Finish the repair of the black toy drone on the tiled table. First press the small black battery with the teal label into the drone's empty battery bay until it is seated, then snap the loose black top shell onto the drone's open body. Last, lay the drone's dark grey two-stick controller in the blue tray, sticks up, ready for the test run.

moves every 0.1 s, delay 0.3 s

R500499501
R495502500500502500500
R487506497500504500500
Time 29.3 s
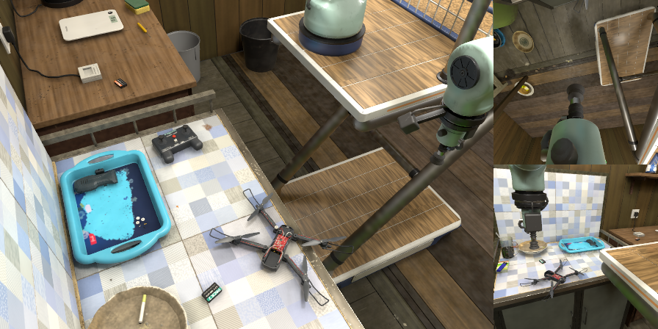C548 R585632376500600500458500591040e579512438

R477510494500506500500
R469514493500509500500
R462518491500511500500
R456521489500512500500
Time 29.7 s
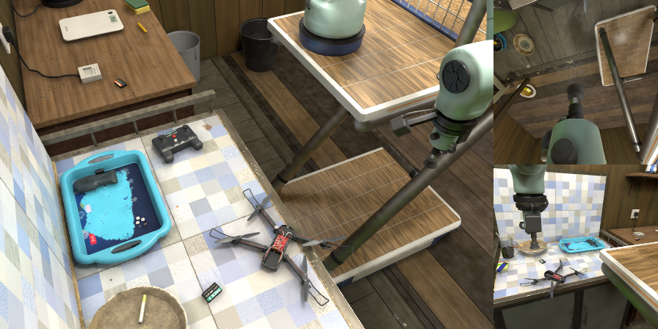C548 R581634374500600500462500592040e578513436

R451524487499512500500
R449525487499511500500
R449524487500511500500
R449524488500511500500
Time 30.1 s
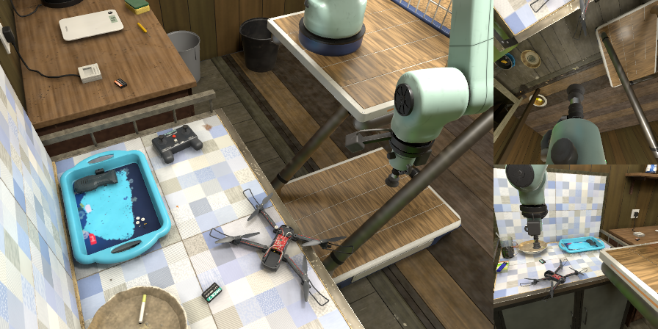C548 R563643370500600500478500597040e572518428

R449524488500511501500
R449524487500511501500
R449524487499512500500
R449524488499512500500
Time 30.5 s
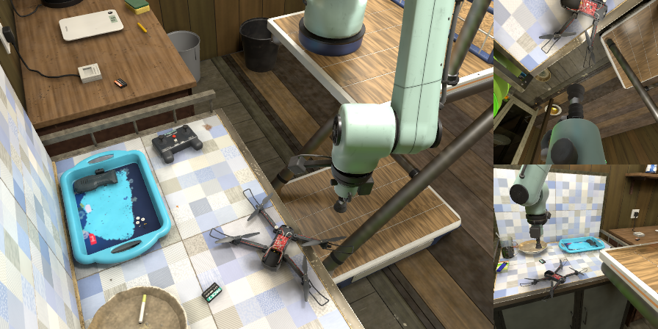C548 R540654364500600500495500600040e561527417

R449525487500511500500
R450526487500511500500
R451528488499511500500
R453530489499511501500
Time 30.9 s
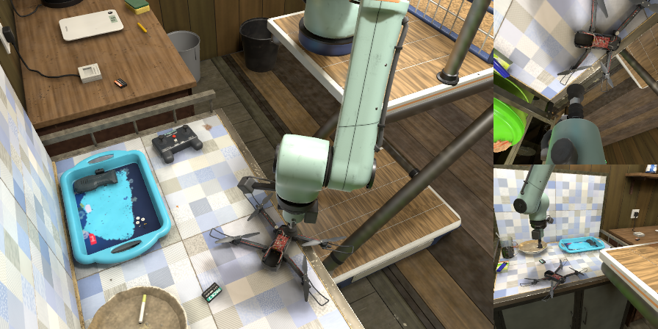C548 R518665358500600500512500599040e548540408

R457532489500511501500
R463534490500511500500
R470532493499512500500
R477528495499512500500
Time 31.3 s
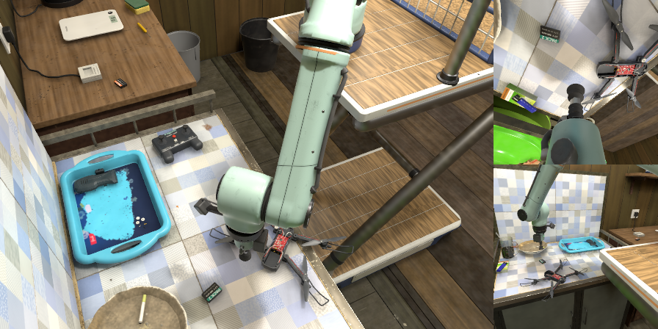C548 R494681351500600501531499595040e531561401

R483522496499510501500
R488517498500507501500
R494510499500504500500
hold
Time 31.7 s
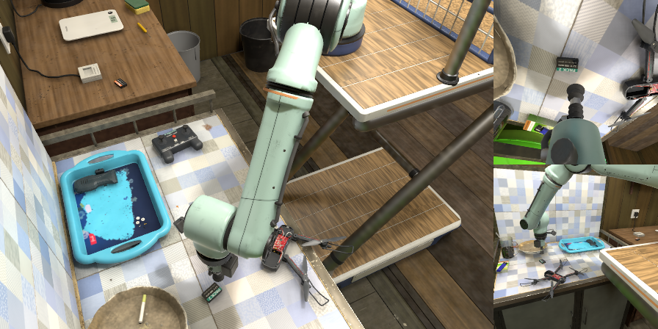C548 R483694348500600500547500588040e524577399

hold
R500498501
hold
R500498501
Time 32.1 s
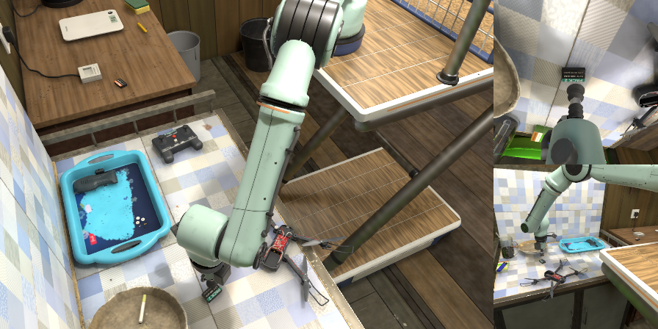C548 R481697348500600500550500587040e523581399

R500497501
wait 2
R501500501500500500460
R500508500
R499516500
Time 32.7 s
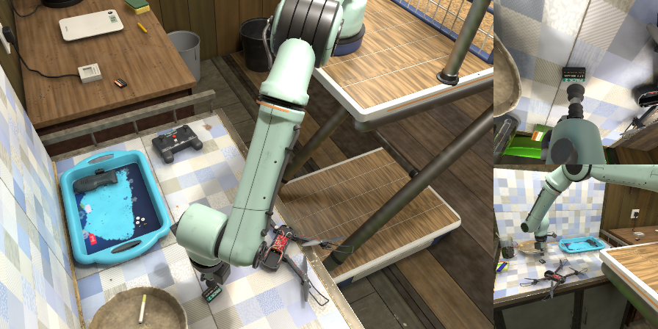C548 R481696348500600500550500587040e523580399

R499518500
R500515500
R500513501
R501510501
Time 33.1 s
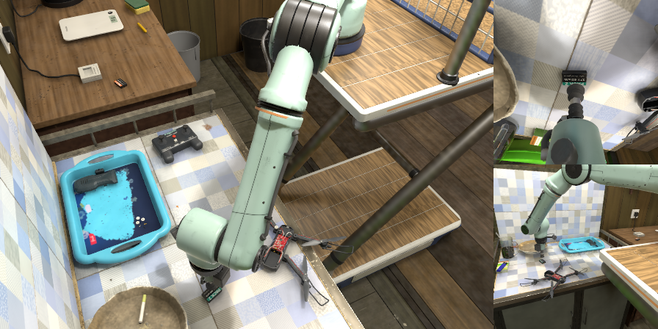C548 R480700348500600501550499587000e522584399

R501506501
hold
hold
R500501501
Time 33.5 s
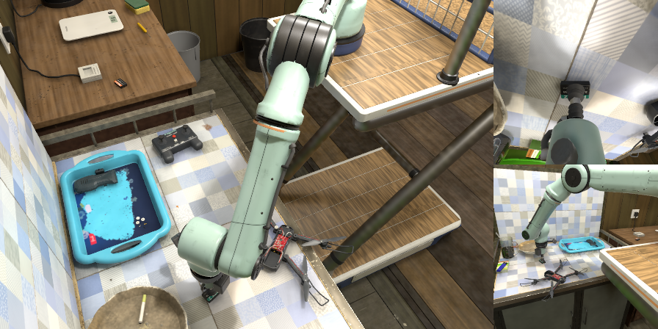C548 R480706347500600500550500587000e522590398

R500495501
R501488501
R501481500
R501478501
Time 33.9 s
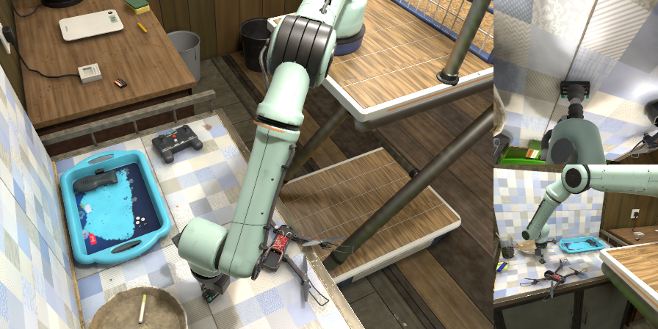C548 R480706348500600500550500587000e522590398

R500477501
R500479500
R500487500
hold
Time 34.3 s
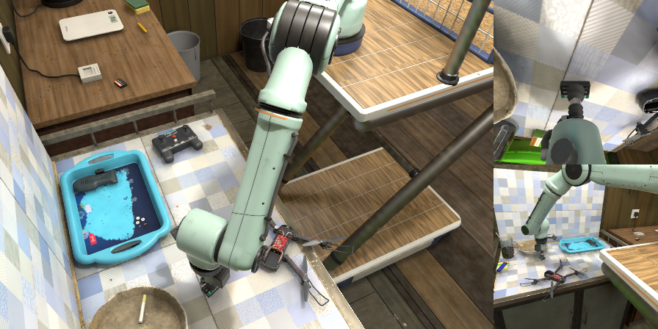C548 R480699348500600500550500587000e522584399

hold
hold
hold
hold
hold
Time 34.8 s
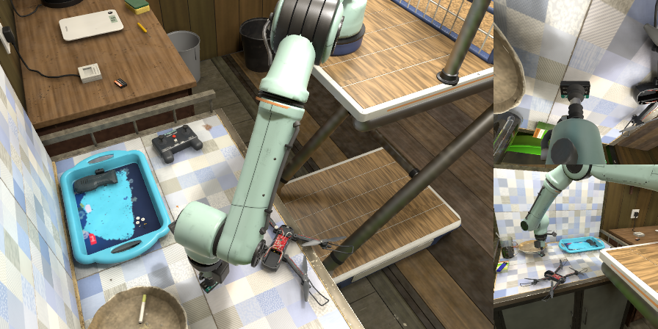C548 R480694348500600500550500587000e523579399

R501499500
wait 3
R503490502500498500500
R506481505500496500500
R517480510499495500500
R529485517500493500500e514468503
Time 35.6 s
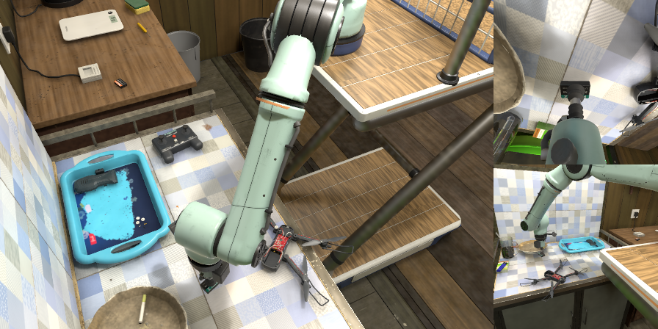C548 R480694348500600500550499587000e523579399

R541491523500492500500e521468503
R547497528500492500500e526472502
R548500529501492500500e527477501
R544503526501492500500
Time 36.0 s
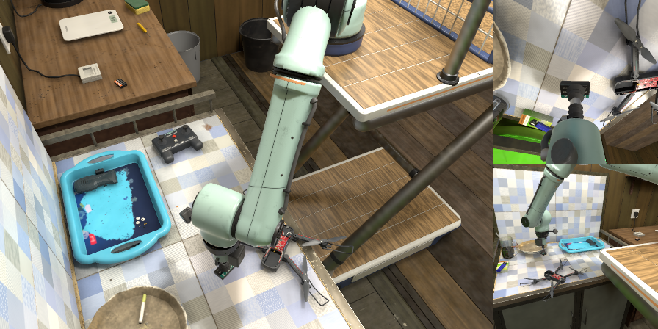C548 R490687353500600500541500591000e527568400

R534511520500492500500
R523518514500492500500
R512520508500494500500
R505516503500496500500
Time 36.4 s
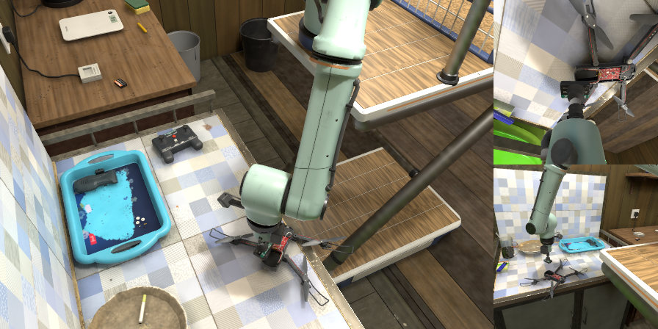C548 R511689365500600500528500596000e540558401

R501509501500497500500
R500502500
hold
hold
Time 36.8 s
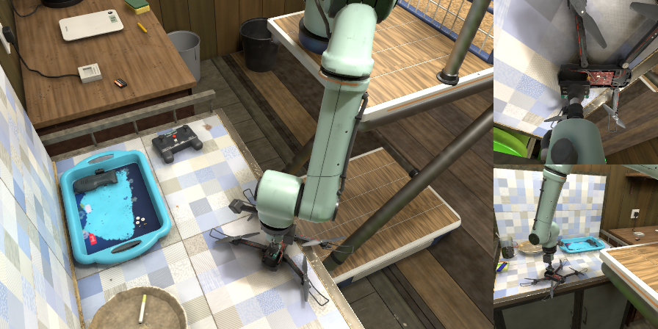C548 R514696367500600500521500598000e541563399

R501505500
R501510499500499500500
R500509500
R500506500
R500505500
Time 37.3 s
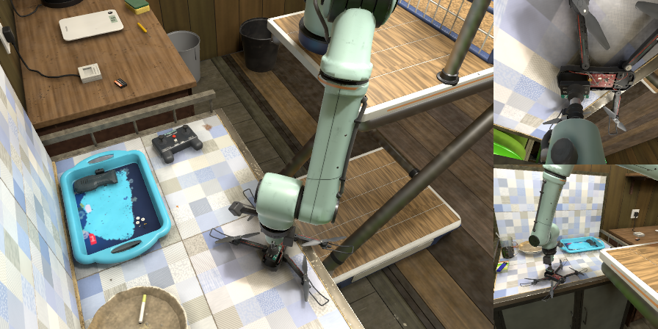C548 R514699367500600500520500598000e541565398

R500505501
R501503501
hold
hold
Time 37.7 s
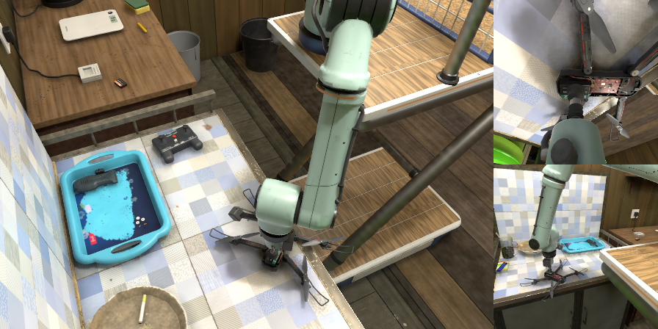C548 R514701367500600500520500598000e540567398

hold
R500504500
R499509500
R499510500
R500511501
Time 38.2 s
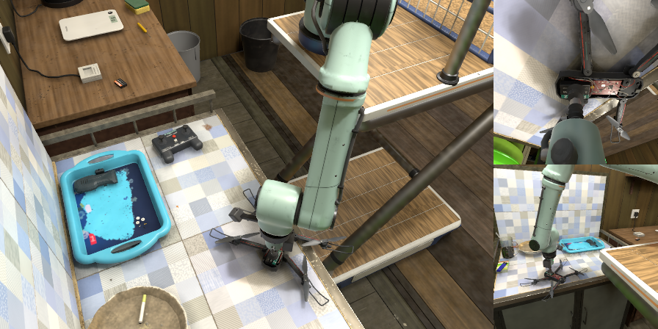C548 R514702367500600500520500598000e540568397

R500514501
R500515501
R500516501
R499517502
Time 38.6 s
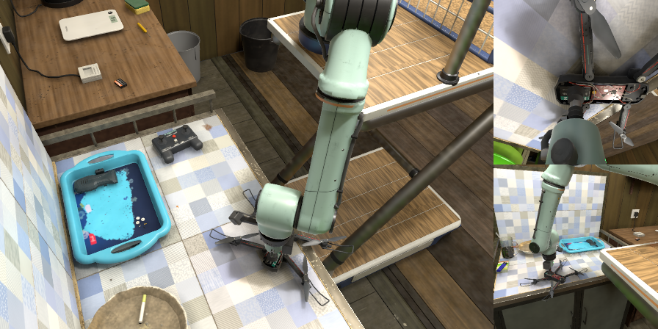C548 R514705367499600500520500598000e540570397

R499515502
hold
hold
R499505503
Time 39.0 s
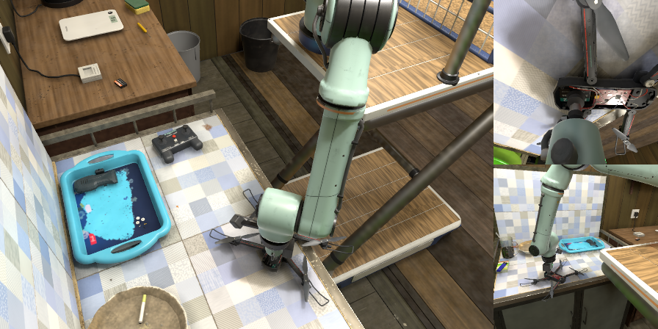C548 R514708366499600500520500598000e541573396

R499498503
R500495503
R501492502
R501492500
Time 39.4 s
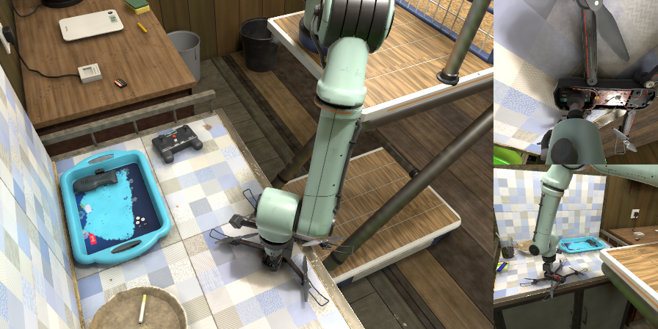C548 R514707366500600500520500598000e540573396

hold
hold
hold
R500500500
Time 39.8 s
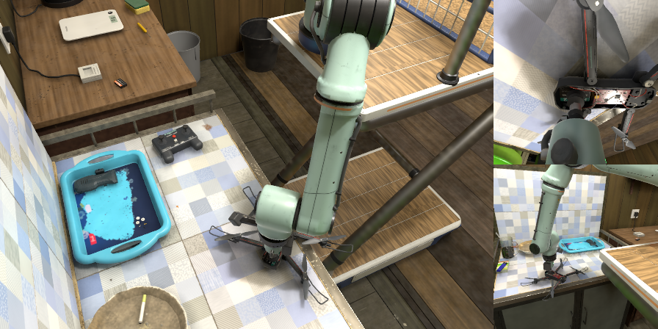C548 R514706367500600500520500598000e540571396

R500503500
R501501500
hold
hold
hold
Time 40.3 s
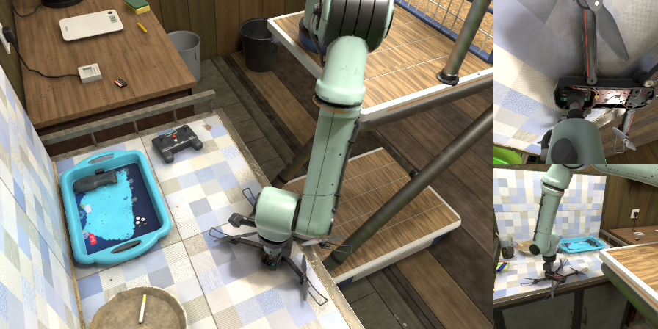C548 R514707367500600500520500598000e539572396

R501499501500500500530
hold
R501498500
hold
hold
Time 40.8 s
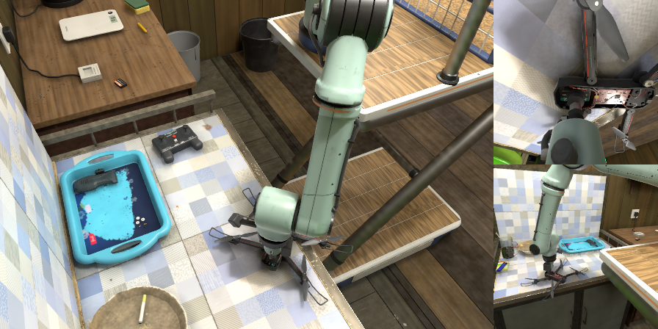C548 R514707367500600500520500598000e539572396

R501500501
hold
R501499501
R501493501
R501483501
R500472501
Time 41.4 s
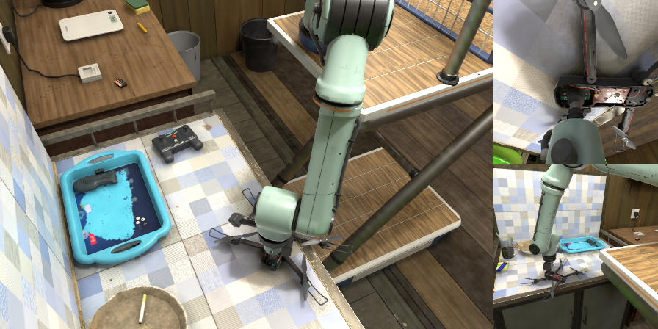C548 R514707367500600500520500598040e540572396

R498462502500501500500
R487462507500502500500
R469469516500502500500
R454480524500503500500
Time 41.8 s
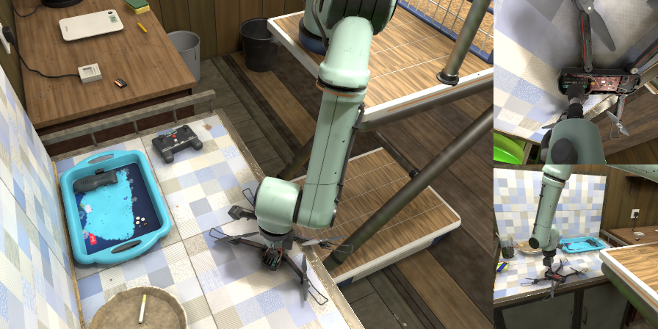C548 R514698367500600500520500598040e540566398

R447491527500503500500
R444497528500503500500
R444499529500503500500
R444499529e455501519
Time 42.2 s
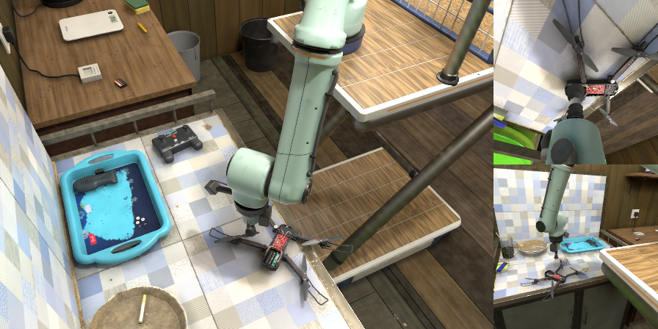C548 R498687374500600500524500597040e532554404

R445499528500502500500e456503521
R444499528500503500500e458504522
R444499529500503501500e460506523
R444498529500503501500e462507524
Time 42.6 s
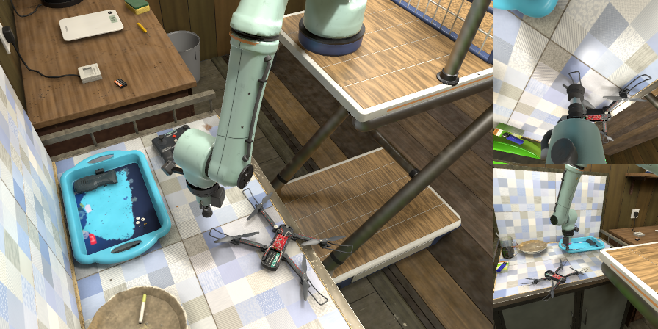C548 R473687387500600500528500596040e512554411

R445498528500503500500e464510524
R445499528500503500500e465512525
R444499528500503500500
R444499528500503500500
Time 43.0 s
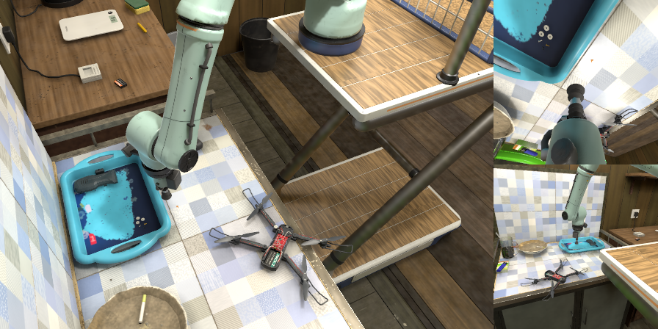C548 R445687401500600500533500594040e490558424

R445499528
R446499527500502501500
R449499526500503501500
R456500522500503500500
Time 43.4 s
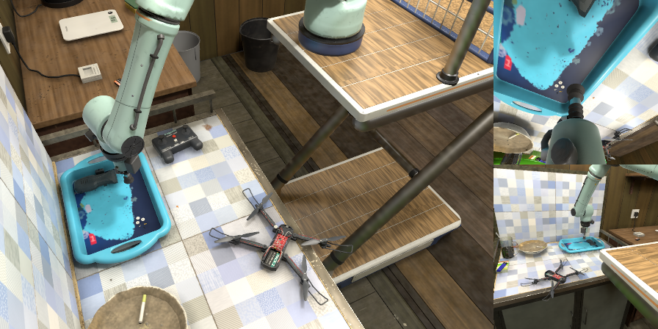C548 R420687413501600500536499593040e476565436

R463501519500503500500
R474505514499503501500
R485509508
R493509503500501500500
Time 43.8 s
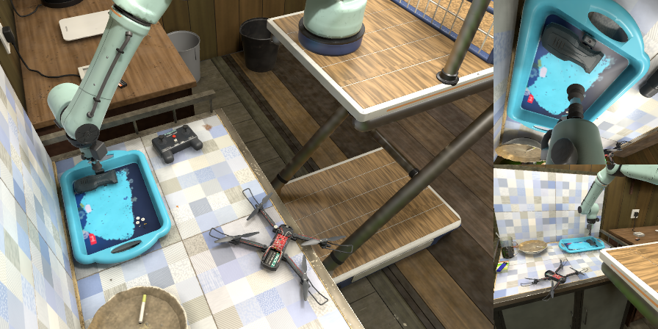C548 R400687423501600501541499591040e467575445

R498504501
hold
hold
hold
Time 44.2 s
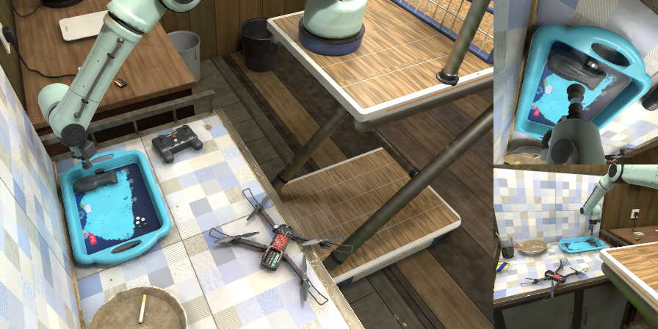C548 R396691425501600500542500591040e464581447

hold
hold
R501498499
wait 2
R501499500
hold
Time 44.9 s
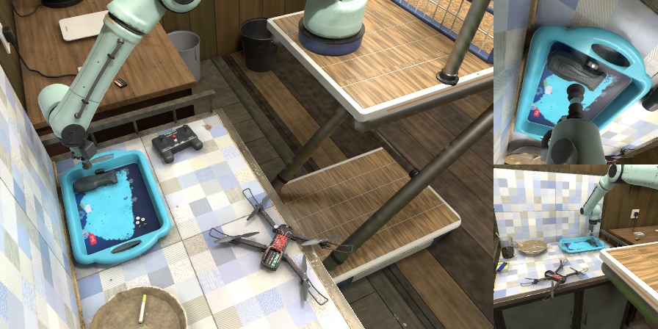C548 R396691425500600500542500591040e465581447

R501500500500500500460
R502510499
R502520499
R501523499
R501521500
R501516501
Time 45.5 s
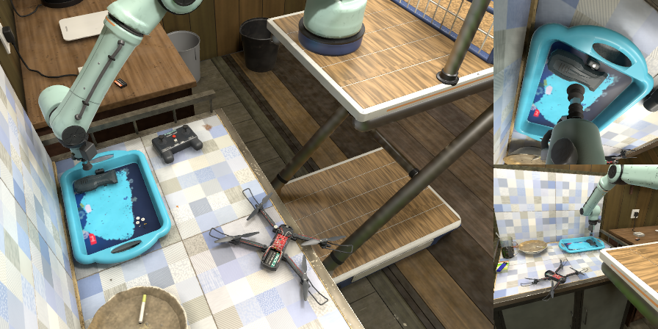C548 R396694424501600500542500591000e464585447

R501512501
hold
R501501500
hold
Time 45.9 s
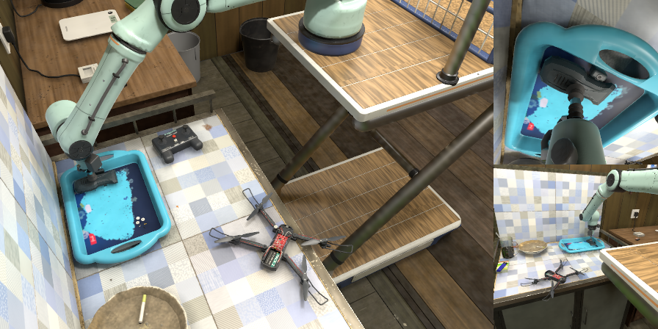C548 R396703424501600500542500591000e464593447

R501499500
R501494500
R500487500
R500480500
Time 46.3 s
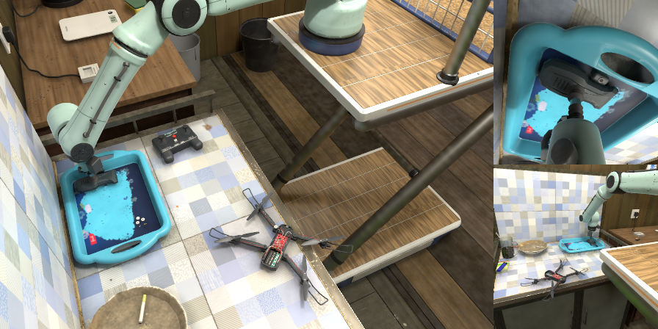C548 R396704424500600500542500591000e464593447

R501477500
R501477500
R501479501
R501487501
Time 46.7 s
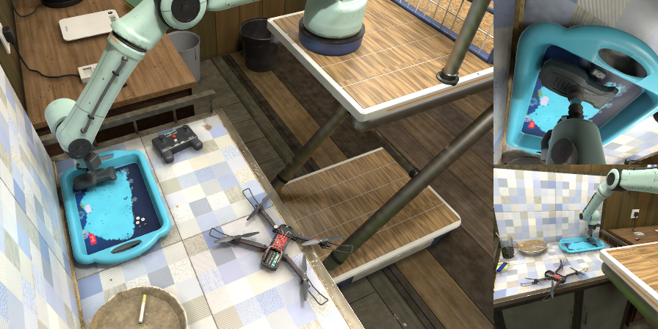C548 R396699424500600500542500591000e464588447

R500495500
hold
hold
hold
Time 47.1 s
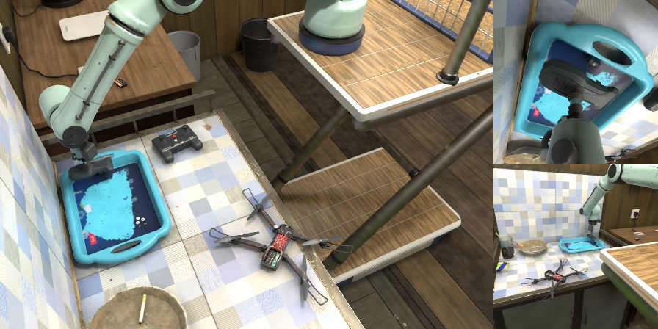C548 R396691424500600500542500591000e465581447

hold
hold
R500499501
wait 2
R501499500
hold
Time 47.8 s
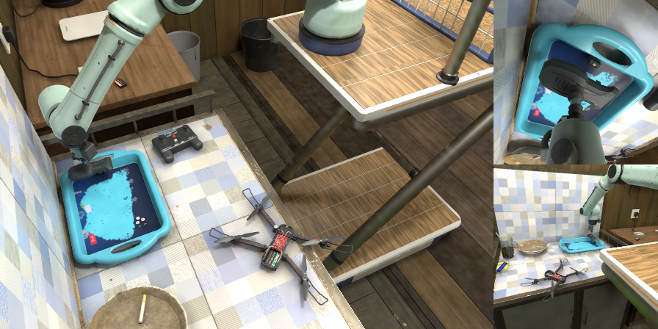C548 R396691425501600500542500591000e465582447

R502494500500499501500
R505486499500497501500
R514482494500496500500
R526486489500494499500
R537491484500492500500
R546496480500492500500
